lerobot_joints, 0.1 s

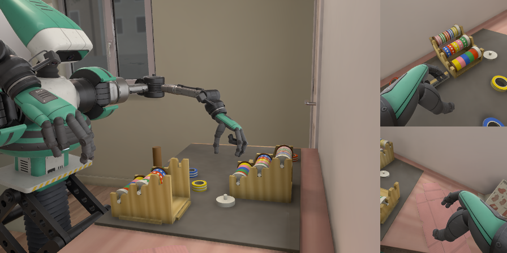R joints 103 95 -68 132 -91 77 -133, 410 -298 1090, 1 18 -98, 100 -7 0, 65, tips 15 7 124, 23 87 125, 6 87 125, -10 40 66, -22 39 59. L joints 98 80 -94 106 91 -45 27, 532 294 939, -4 -34 -94, -100 9 1, 64, tips 15 -7 125, 24 -86 125, 6 -86 125, -10 -41 66, -21 -39 60. Torso joints 229. Base. Camera 878 -764 1260, -41 89 -20, 91 41 -4
{"right_j1.pos": 103.4, "right_j2.pos": 95.0, "right_j3.pos": -68.1, "right_j4.pos": 132.1, "right_j5.pos": -90.7, "right_j6.pos": 76.9, "right_j7.pos": -133.4, "right_grip.pos": 68, "right_thumb_x.pos": 15.0, "right_thumb_y.pos": 6.7, "right_thumb_z.pos": 124.0, "right_index_x.pos": 23.3, "right_index_y.pos": 86.5, "right_index_z.pos": 125.2, "right_middle_x.pos": 6.4, "right_middle_y.pos": 86.7, "right_middle_z.pos": 124.9, "right_ring_x.pos": -9.8, "right_ring_y.pos": 40.1, "right_ring_z.pos": 65.8, "right_little_x.pos": -21.6, "right_little_y.pos": 39.4, "right_little_z.pos": 59.2, "left_j1.pos": 97.7, "left_j2.pos": 79.8, "left_j3.pos": -93.9, "left_j4.pos": 106.5, "left_j5.pos": 91.4, "left_j6.pos": -45.2, "left_j7.pos": 27.0, "left_grip.pos": 67, "left_thumb_x.pos": 15.0, "left_thumb_y.pos": -7.3, "left_thumb_z.pos": 124.6, "left_index_x.pos": 24.0, "left_index_y.pos": -86.0, "left_index_z.pos": 125.4, "left_middle_x.pos": 5.9, "left_middle_y.pos": -86.5, "left_middle_z.pos": 125.2, "left_ring_x.pos": -9.7, "left_ring_y.pos": -40.5, "left_ring_z.pos": 65.8, "left_little_x.pos": -21.4, "left_little_y.pos": -39.3, "left_little_z.pos": 59.8, "t1.pos": 229.3, "forward.pos": 0.0, "left.pos": 0.0, "turn_left.pos": 0.0}

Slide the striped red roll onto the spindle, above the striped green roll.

{"right_j1.pos": 103.8, "right_j2.pos": 94.8, "right_j3.pos": -67.7, "right_j4.pos": 131.8, "right_j5.pos": -90.3, "right_j6.pos": 77.4, "right_j7.pos": -133.5, "right_grip.pos": 67, "right_thumb_x.pos": 15.2, "right_thumb_y.pos": 6.5, "right_thumb_z.pos": 124.1, "right_index_x.pos": 23.2, "right_index_y.pos": 86.6, "right_index_z.pos": 125.1, "right_middle_x.pos": 6.5, "right_middle_y.pos": 86.5, "right_middle_z.pos": 124.9, "right_ring_x.pos": -9.8, "right_ring_y.pos": 40.0, "right_ring_z.pos": 65.4, "right_little_x.pos": -20.8, "right_little_y.pos": 39.5, "right_little_z.pos": 59.4, "left_j1.pos": 104.6, "left_j2.pos": 77.0, "left_j3.pos": -101.4, "left_j4.pos": 98.7, "left_j5.pos": 89.2, "left_j6.pos": -44.0, "left_j7.pos": 32.5, "left_grip.pos": 67, "left_thumb_x.pos": 14.8, "left_thumb_y.pos": -6.6, "left_thumb_z.pos": 124.5, "left_index_x.pos": 24.0, "left_index_y.pos": -86.6, "left_index_z.pos": 125.3, "left_middle_x.pos": 5.9, "left_middle_y.pos": -87.3, "left_middle_z.pos": 125.3, "left_ring_x.pos": -9.7, "left_ring_y.pos": -40.6, "left_ring_z.pos": 66.0, "left_little_x.pos": -21.3, "left_little_y.pos": -39.4, "left_little_z.pos": 59.6, "t1.pos": 226.2, "forward.pos": 0.0, "left.pos": 0.0, "turn_left.pos": 0.0}
